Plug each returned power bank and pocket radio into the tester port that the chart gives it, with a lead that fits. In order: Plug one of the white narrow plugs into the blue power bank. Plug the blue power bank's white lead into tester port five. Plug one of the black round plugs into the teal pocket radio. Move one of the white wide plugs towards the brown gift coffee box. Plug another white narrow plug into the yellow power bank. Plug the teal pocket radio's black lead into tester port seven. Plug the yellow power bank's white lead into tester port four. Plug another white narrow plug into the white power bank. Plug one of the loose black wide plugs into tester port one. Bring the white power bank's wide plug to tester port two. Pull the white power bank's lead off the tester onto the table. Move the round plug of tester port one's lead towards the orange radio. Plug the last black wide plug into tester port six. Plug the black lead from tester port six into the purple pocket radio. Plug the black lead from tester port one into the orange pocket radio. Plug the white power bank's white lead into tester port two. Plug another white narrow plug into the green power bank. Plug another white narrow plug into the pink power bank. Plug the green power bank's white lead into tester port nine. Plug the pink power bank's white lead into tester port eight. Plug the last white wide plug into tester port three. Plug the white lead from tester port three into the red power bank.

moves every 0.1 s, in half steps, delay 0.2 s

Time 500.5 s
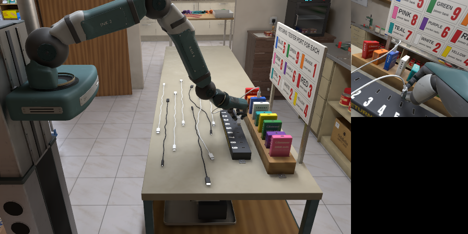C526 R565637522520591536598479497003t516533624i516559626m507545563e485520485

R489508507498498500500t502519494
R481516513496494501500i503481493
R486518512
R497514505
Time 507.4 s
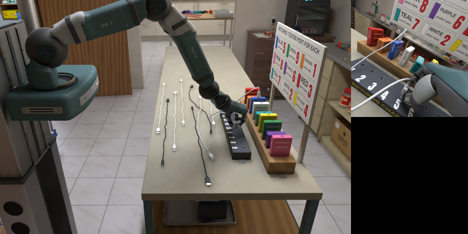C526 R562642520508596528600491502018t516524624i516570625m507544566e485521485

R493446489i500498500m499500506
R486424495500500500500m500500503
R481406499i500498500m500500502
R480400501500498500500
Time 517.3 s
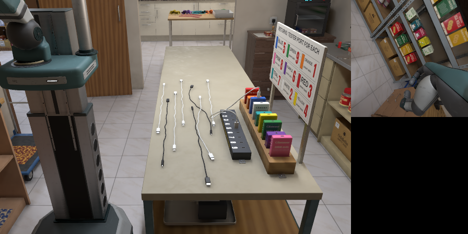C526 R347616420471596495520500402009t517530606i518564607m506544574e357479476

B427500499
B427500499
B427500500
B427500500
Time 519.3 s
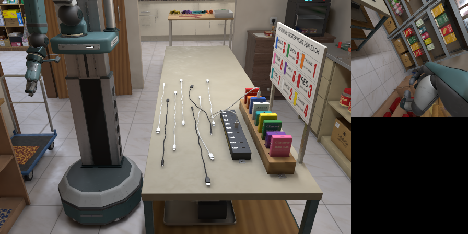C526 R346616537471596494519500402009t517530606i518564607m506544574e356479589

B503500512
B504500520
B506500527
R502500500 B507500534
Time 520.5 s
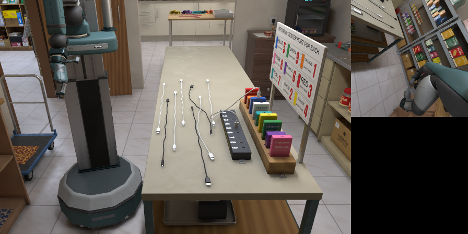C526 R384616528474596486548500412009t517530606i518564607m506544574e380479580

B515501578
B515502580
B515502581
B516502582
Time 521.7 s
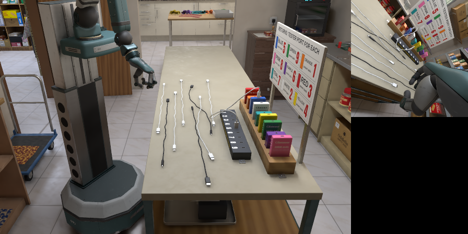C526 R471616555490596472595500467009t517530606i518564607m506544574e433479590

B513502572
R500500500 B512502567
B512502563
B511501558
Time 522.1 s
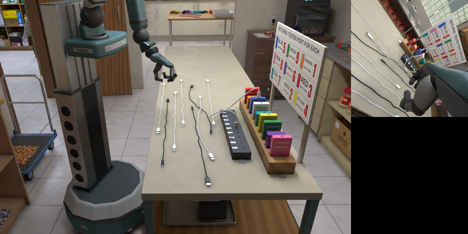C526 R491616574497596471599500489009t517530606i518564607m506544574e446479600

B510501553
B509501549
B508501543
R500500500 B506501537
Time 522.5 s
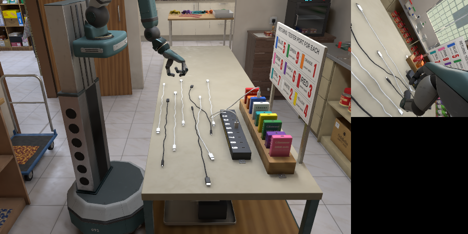C526 R503616592502596471600500506009t517530606i518564607m506544574e454479609

R500500498 B505501530
B504501524
B503501517
B501501510
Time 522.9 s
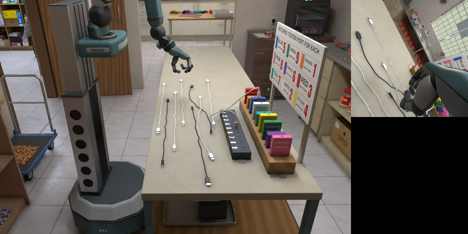C526 R508616603505596471599500516009t517530606i518564607m506544574e458479615

hold
hold
hold
hold
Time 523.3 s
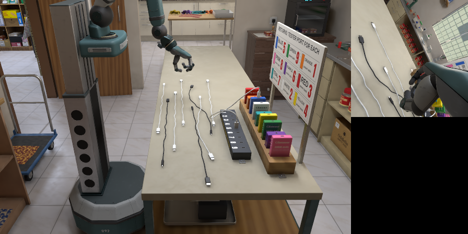C526 R509616606505596471598500518009t517530606i518564607m506544574e458479616

R511494470500506500500 B500500500
R524488438500514500500
R531484416500518500500
R536482404498520500500
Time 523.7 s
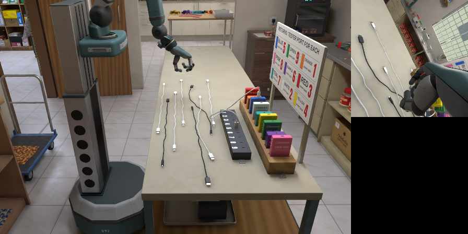C526 R511615602504595471599500515009t518530606i518564607m506544574e457479613

R537482400498520500500
R536482398498518499500
R536484396498518499500
R536486396498516500500
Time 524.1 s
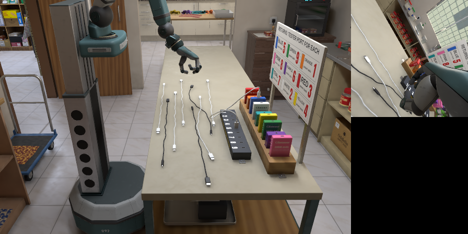C526 R519611582500595470600501501009t518530606i518564607m506544574e456480606

R536488396498514500500
R536490398498514499500
R536500398498514499500
R535514401498512500500
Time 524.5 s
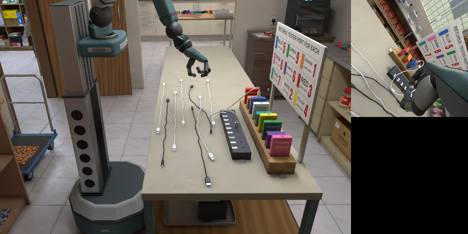C526 R527609560496595470599501489009t517530606i518564607m506544574e458484598

R532540412498510500500
R527564425498508499500
R519584446
R513596462498502499500
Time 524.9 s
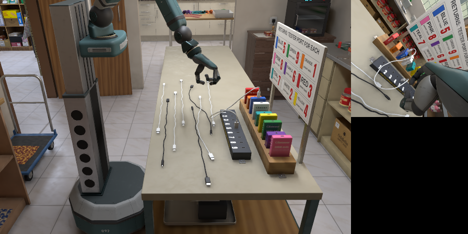C526 R534614541493595470598501481009t517530606i518564607m506544574e464496587

R508598475498502499500
R508592482
R507576486
R504556491
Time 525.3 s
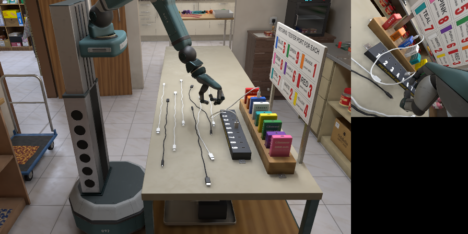C526 R537634532493595469598500478009t517530606i518564607m506544574e471512580

R501530496
hold
R500502500500500500500
hold
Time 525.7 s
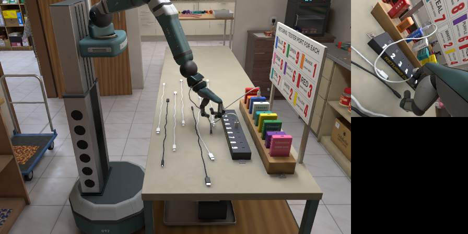C526 R538644530493595468598500478009t517530606i518564607m506544574e473519578

hold
R500520494498500499500
R501540487497502495500
R502550483495502495500
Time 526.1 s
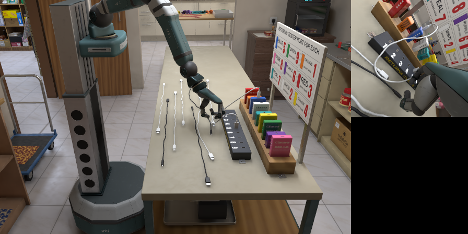C526 R538646530493594468598500478009t517530606i518564607m506544574e474521578

R502548483495500495500
R499540488
R498532490497502497500
R495522495
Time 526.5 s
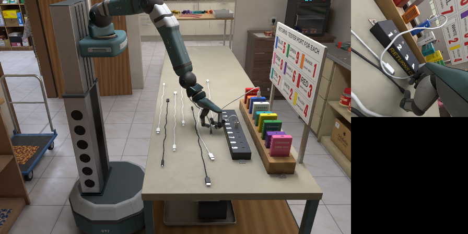C526 R538656526496594465597496477009t517530606i518564607m506544574e475531575

R494516500
hold
R496504501
hold
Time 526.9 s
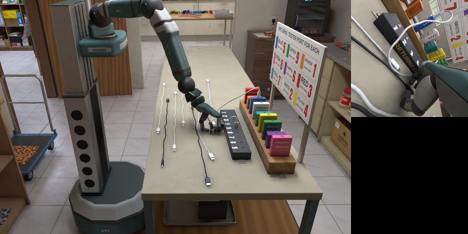C526 R537659526497593464597495477009t517530606i518564607m506544574e475534574

R498504499i500500501
Rt500504501i500496500
Ri500495500
hold
Ri501495500
Rt501501500i501495500
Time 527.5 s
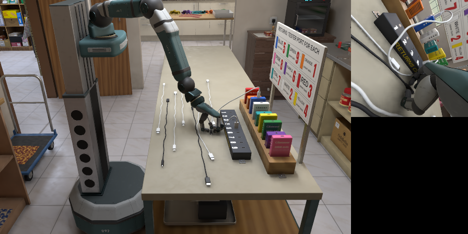C526 R537659526497593464597495477004t517533606i518561608m506544574e475533574

Rt501502500
Rt501503500i500496500
Rt501500500i500499500m500500499
Rt500501499i500497499m500500497
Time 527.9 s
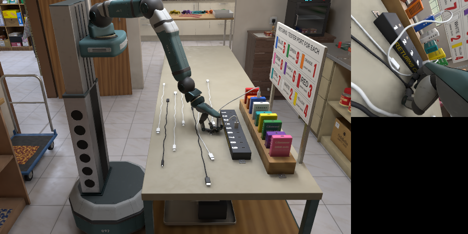C526 R537659526497593464597495476000t517535606i519557608m506544574e475533574

Rt501502499
Rm500500497
Rm500500497
hold
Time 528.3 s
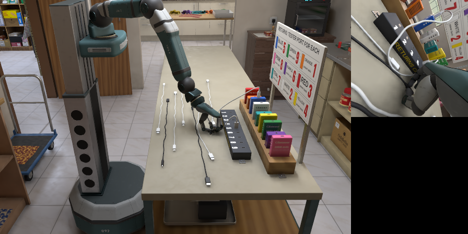C526 R537659526497593464597494476000t518535606i519556607m506544572e475534574

Rm500500497
R496504501499498502500
R492504502488488503500
R488504501476480504500
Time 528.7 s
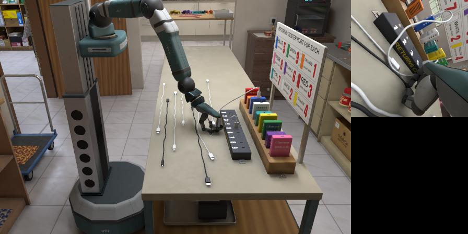C526 R537659526497593464597495477000t518535606i519556607m506544568e475533574

R488504501470476505500
R492504502468474504500
R494504501467476502500
R496504501469480501500
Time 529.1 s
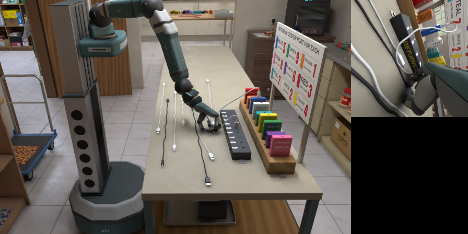C526 R536658525502584446600494495000t518536606i519556608m506544567e475534575

R498504500480486501500
hold
hold
hold
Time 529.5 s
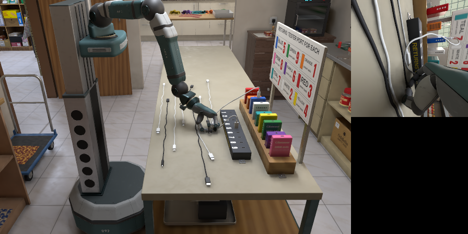C526 R536658525508575434600495505000t518536605i519557608m506544567e476536575

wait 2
R500490500
R500476500500500500500
R503464503501502496500
R505462511505506488500
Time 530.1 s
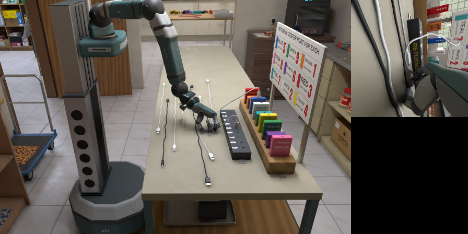C526 R536656525507575434600495505000t518535606i519556608m506544567e476533575

R514466521508510475500
R520474532514514466500
R524478537517514461500
R525482535517512461500
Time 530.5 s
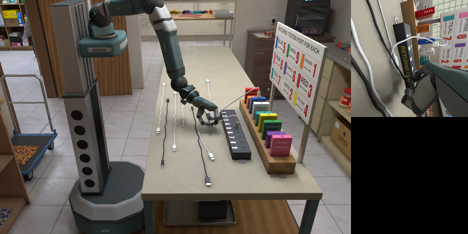C526 R538649529514577438598482499000t518535606i519556608m506544567e476529577

R527492526513506470500
R531500515508502482500
R531506509
R528510505501498498500
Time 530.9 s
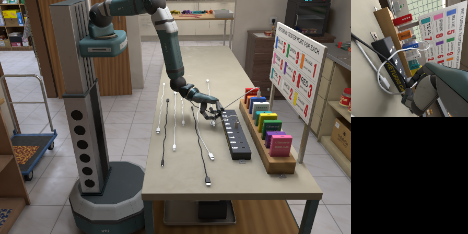C526 R544646535529578445591459489000t518535606i519556608m506544567e478532580

R527510501500498498500
R525510500500498500500
R516506500500498500500
hold
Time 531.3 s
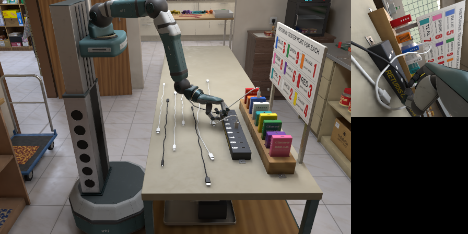C526 R550648536531578446590457490000t518535606i519556608m506544567e480536581

hold
hold
R502504501
R507508502m500500501
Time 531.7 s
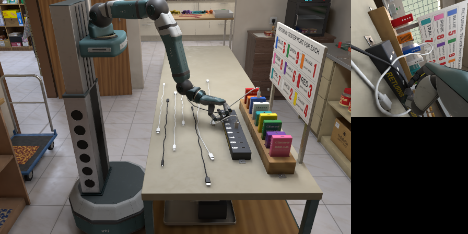C526 R552648536532578446590457490000t518535606i519556608m506544567e480536581

R507510502t500501499
R504508501t500501500m500500502
R504508501i500498499
R504510499
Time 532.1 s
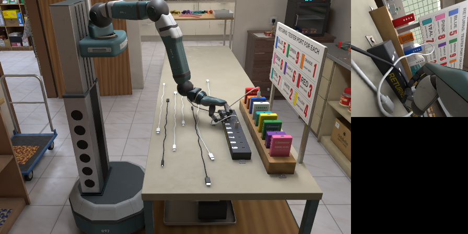C526 R553650536532578446590457491000t518535606i519556608m506544568e480538581

R502508500m500500501
hold
Rm500500501
Ri500499501m500500501
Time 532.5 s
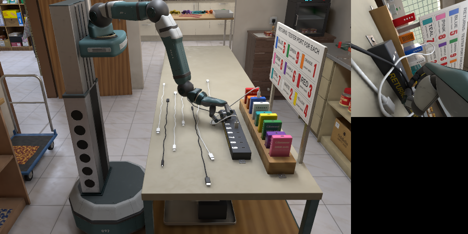C526 R553650536532578446590457491000t518535606i519556607m506544570e481539581

Rt500502499i500498500
Rt501504498i501496499
R498504500t501507497i501494498m500500497
R488482501
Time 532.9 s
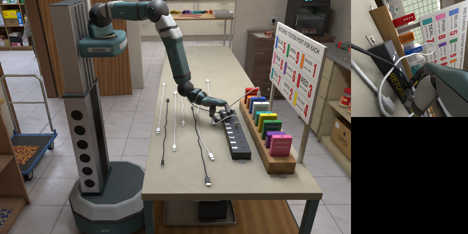C526 R553650536532578446590456491000t518535606i519556607m506543570e481539581

R473458500m500500497
R446448499498504500500i501494497m500500497
R423458499500508500500t501505497m500500497
R425472498500508500500t501506497m500500497
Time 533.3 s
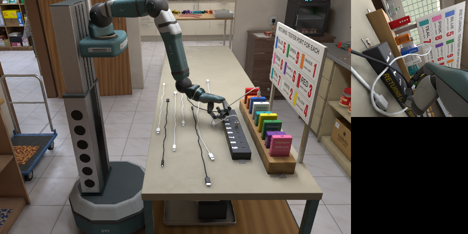C526 R547643536531578445590457490000t518536606i519556608m507544566e479530581

R441482496500506500500m500501498
R466490496
Rt501505498i501495498m500501499
R498500499t501504498i501496498
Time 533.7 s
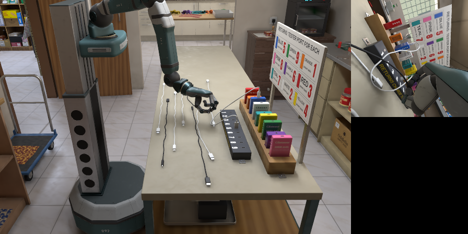C526 R535639536529578444589457486000t518536606i519556608m507544563e475523579

Rt500502499i500498499
Rm500500501
Rm500500502
R503482497509504496500t501504498i501496498
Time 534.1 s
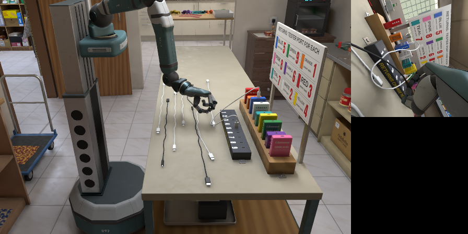C526 R535639536529578444589457485000t518535606i519556608m507545563e475523579

R511452493523512486500t501505498i501495498m499500500
R516426492533518477500m500500499
R520416489537520474500
R524420488539520474500
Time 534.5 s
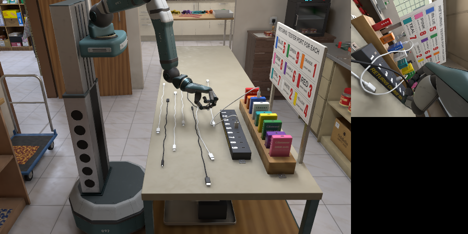C526 R537630535532582454583452472000t518535606i519556608m506545564e472515580

R530428486538520472500m500500499
R537438483538520472500
R544448479541520473500
R553460474541520473500
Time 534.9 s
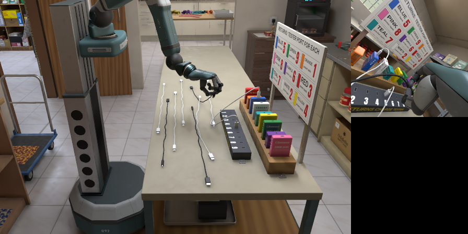C526 R544614533544585473566448446000t518535606i519556608m506545563e468505582

R561472472538518472500t501506497i501494497
R569484470538518472500t501507497i501493496
R576492467538518472500t501508496
R580500464540518471500t501509495i502492495
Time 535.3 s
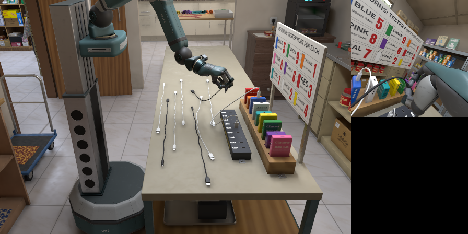C526 R557607528559580491547457423000t518535606i519555608m506545563e469507582

R582504463541518473500t501510495i502491495
R580508466539518474500t501511495i502490494
R578512466537516474500
R570522468533516475500t502510495
